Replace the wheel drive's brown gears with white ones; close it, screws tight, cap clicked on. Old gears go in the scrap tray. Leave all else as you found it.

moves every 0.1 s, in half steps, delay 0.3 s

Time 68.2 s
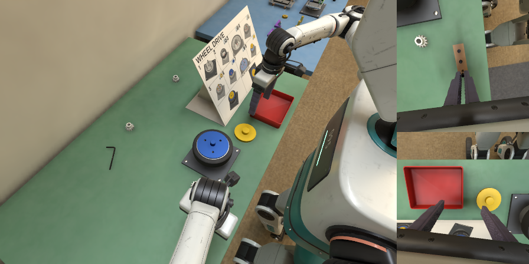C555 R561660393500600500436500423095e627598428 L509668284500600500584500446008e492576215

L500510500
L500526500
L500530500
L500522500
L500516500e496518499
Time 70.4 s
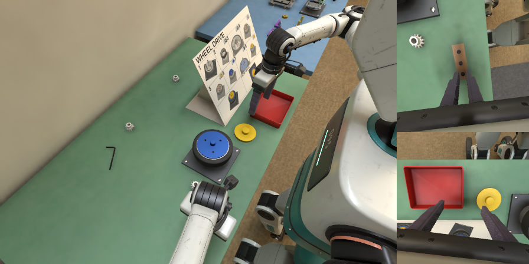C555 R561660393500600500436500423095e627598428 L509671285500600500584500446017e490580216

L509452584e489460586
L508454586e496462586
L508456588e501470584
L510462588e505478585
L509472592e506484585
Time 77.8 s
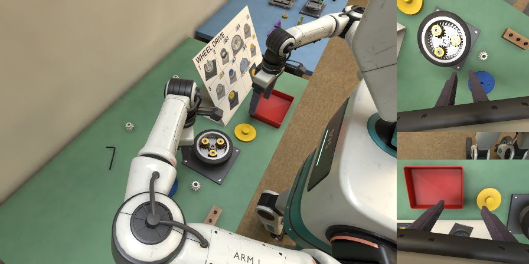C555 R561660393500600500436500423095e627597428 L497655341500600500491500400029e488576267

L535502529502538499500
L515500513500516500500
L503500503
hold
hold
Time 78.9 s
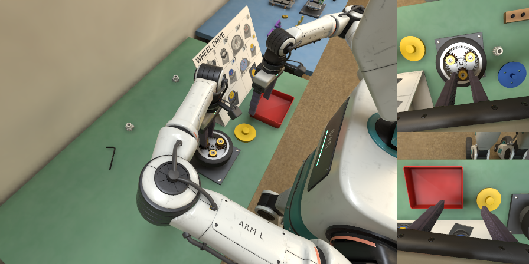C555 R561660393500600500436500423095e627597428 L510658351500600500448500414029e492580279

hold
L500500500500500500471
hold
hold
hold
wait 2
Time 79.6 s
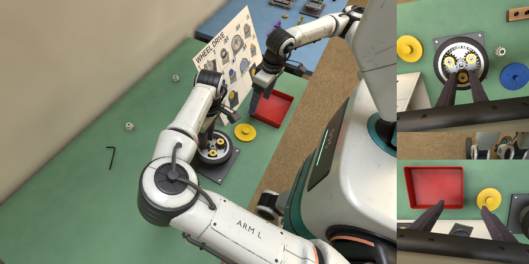C555 R561660393500600500436500423095e627597428 L510661351500600500448500414029e491581279

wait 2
R473494478500498500460 L500484500e503482497
R444488455500496500460 L497468495e501476490
R426484439500494500460 L485470466
R420484433500492500500 L473480436
R416484430500492500500 L465488413
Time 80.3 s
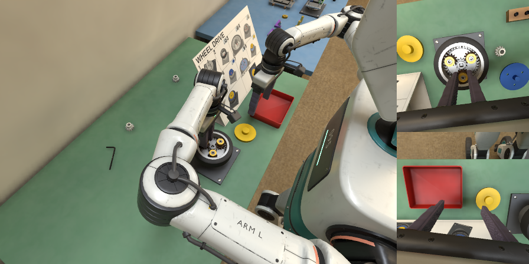C555 R557659389500600500437500422095e618598428 L510658351500600500448500414023e492579278

R416484430499492502460e389486468 L460496403
R416490430499492502468 L458506400
R416496430499494502500 L460512401
R414500431499494502500 L460522401e496508401
R416500432499494502500 L460530403
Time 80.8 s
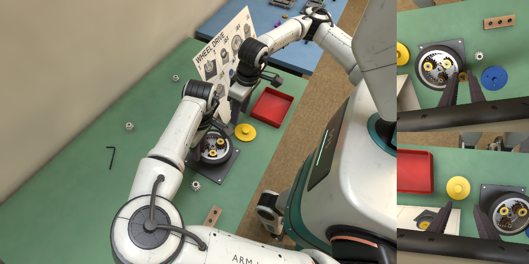C555 R534655371501600500443500418055e586595420 L501655330500600501448501414023e485577254

R428502439499494502500 L461532405
R443502454499494502500 L461536405
R467502476 L464544410
R490500493 L468554422
L478562448e512524458
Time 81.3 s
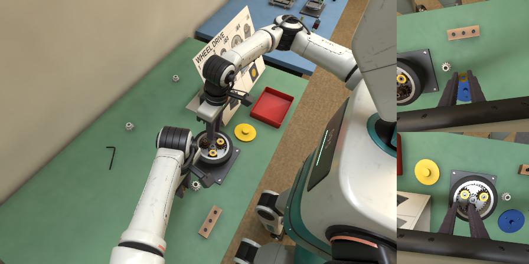C555 R512655352501600500447501415027e564595404 L490662303500600500448500414023e486583226

L489562474e503516488
L496548493e498518501
L500532500e497514503
L500514500e499504504
hold
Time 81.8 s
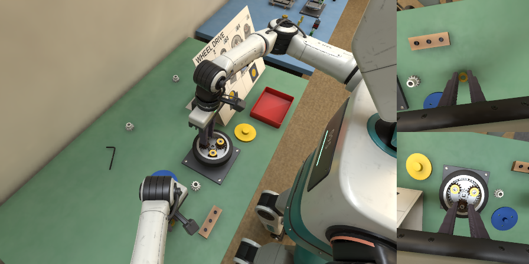C555 R510655351500600500448500415027e563595403 L484678288500600500448500414023e489590216

hold
L500500500
L500500500502500501519
hold
hold
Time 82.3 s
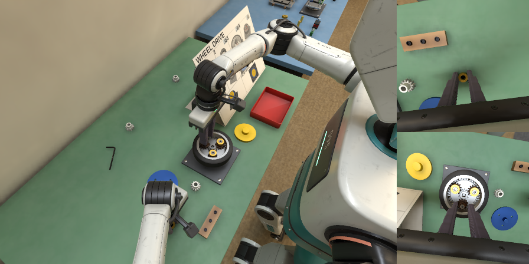C555 R510655351500600500448500415027e563595403 L484681288500600500448500414023e489590216

hold
R500502500 L500498500
R500512500 L500482500
R500522500 L499460502
R500524500 L499438502
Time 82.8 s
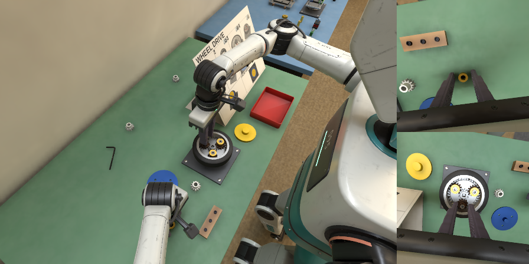C555 R510655351500600500448500415027e563595403 L484680288500600501448500414042e489590216

R500526500 L500428500
R500526500 L500432500
R500524500 L500444500
R500514500 L500468500
L500490500
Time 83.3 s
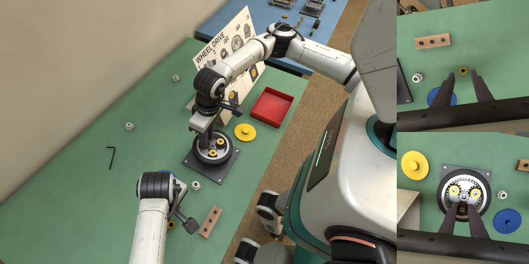C555 R510662351500600500448500415027e563599403 L483664288500600501448501414042e490585213

hold
R500500500500500500473
hold
hold
hold
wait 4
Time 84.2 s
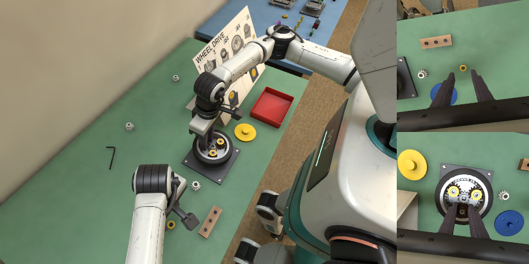C555 R510664351500600500448500415027e563600403 L483660288500600501448500414042e491584213

hold
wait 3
R500480500
R500462500
R500454500
R503456503
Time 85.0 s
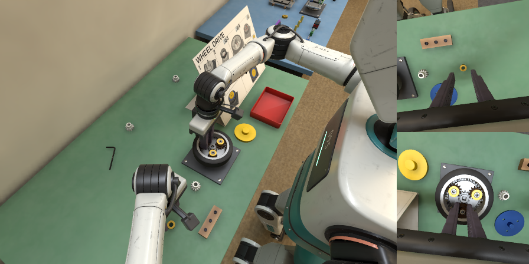C555 R510663351501600500448500415019e563599403 L484660288500600501448500414042e491584213

R527466522
R556478543
R576488560
R585496566e584494562
R587504567
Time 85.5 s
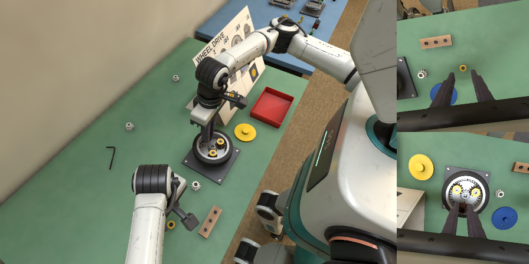C555 R514652354500600500448500415019e569594409 L483660288500600501448501414042e491584213

R587510567
R587520567
R587524567
R587528567
R585528566
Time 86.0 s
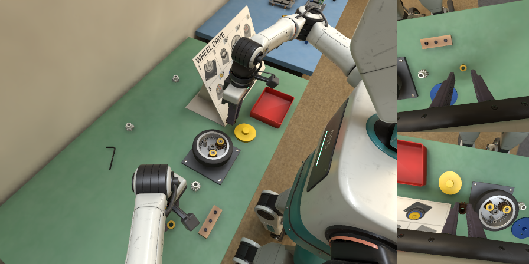C555 R537653372499600499448499415019e596596424 L483660288500600501448501414042e491584213

R585528566
R582528563
R572524554
R556518543
R531510523
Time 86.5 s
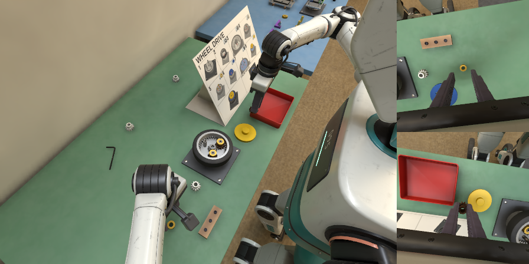C555 R561660391500600499448499415019e630599427 L484660288500600501448501414042e491584213

hold
R500500500
hold
R500502500
R500520500
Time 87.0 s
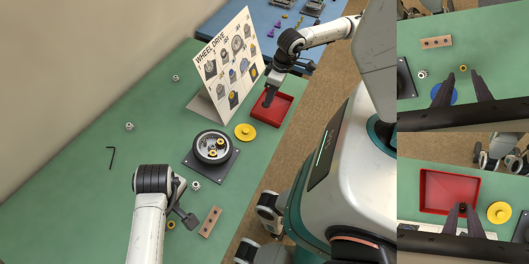C555 R571664398500600500448500414019e641598425 L483660288500600501448500414042e491584213

R502540501e504502499
R502544501e504502499
R502538501e502500501
R501532498e500506500
R500524500
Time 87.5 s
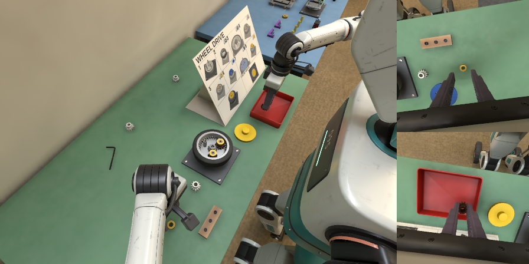C555 R571669398501600500448500415019e641599425 L483660288500600501448500414042e491583213

R500514500
R500504500
hold
hold
R500500500500500500510
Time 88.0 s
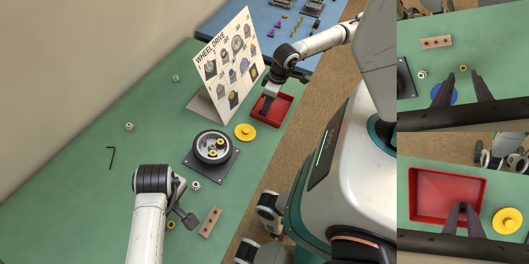C555 R571676398500600500448500415019e641600425 L484660288500600501448500414042e491583213

R500500500500500500509
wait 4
R500498500
R500480500
R500460500
R500460500
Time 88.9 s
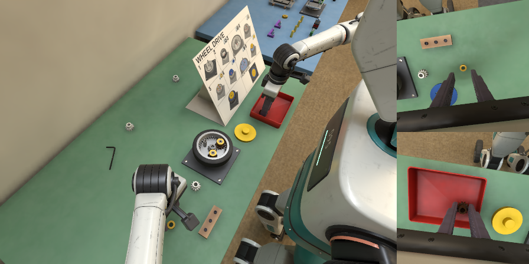C555 R571676398500600500448500415028e641600425 L483660288500600501448500414042e491583213

R500470500
R500484500
R500496500
hold
hold
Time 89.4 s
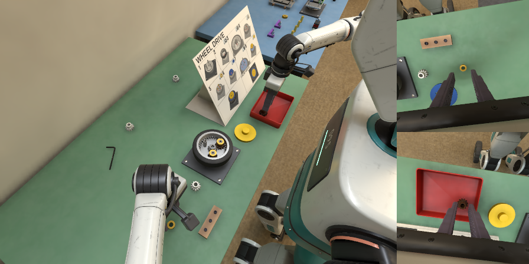C555 R571668398500600500448500414028e642598425 L483660288500600501448500414042e491583213

B499500499
B499500490
B500500473
B501500456
R501502502 B500500445
R504500501 L501500502 B500500441
B500500446
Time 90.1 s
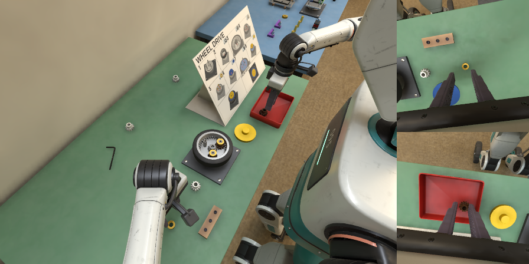C555 R577668399500600500443500418028e652598421 L484660294500600501444501417042e485583222

B500500458
R498500499 B500500474
R498500499 L499500498
R496500499
L499500498
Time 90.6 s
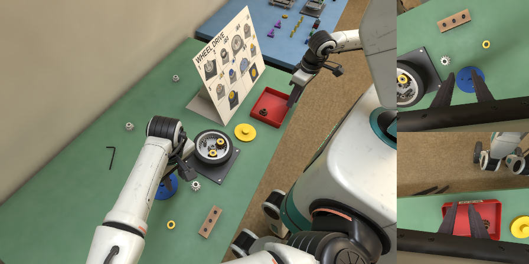C555 R599668402500600500429500430028e675598410 L487660317500600500429500430042e474583244

hold
hold
L484502518504474501508
L468504539506444502500
L460506551508428500500
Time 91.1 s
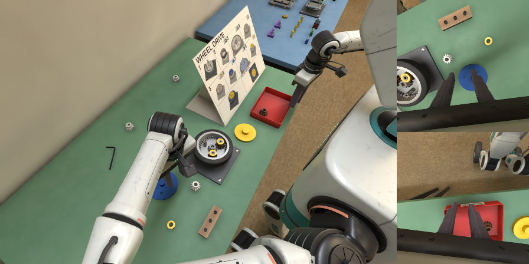C555 R599668402500600500428500430028e674598410 L486660317500600501428500430042e475584243

L455508556510418501500
L450506556512414503500e498494537
L450506558512414503500
L452506559512416501500
L452506559515416498500
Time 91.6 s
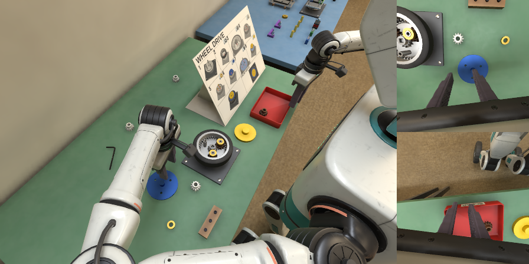C555 R599668402500600500428500430028e674598410 L477662329497600506481506402050e473584252

L452506559516414496500
L452506559518414497500
L452506557518416497500e503502538
L450504556520416497500e505500541
L450506558520416495500e506508543
